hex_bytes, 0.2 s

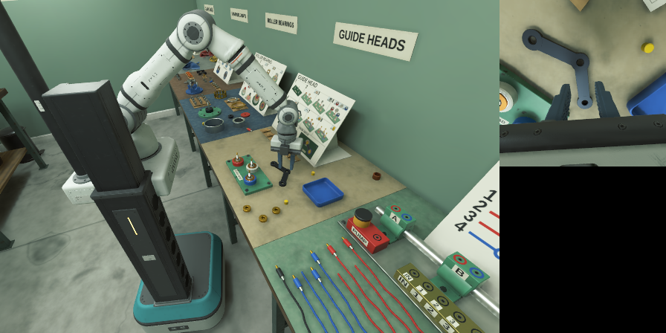R 108 581 780, 0 100 0, 94 0 -34, 34. Base. Camera 637, -4 59 80, 100 6 0

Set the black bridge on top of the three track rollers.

8037FF8BE80D7F77DEB15800800800
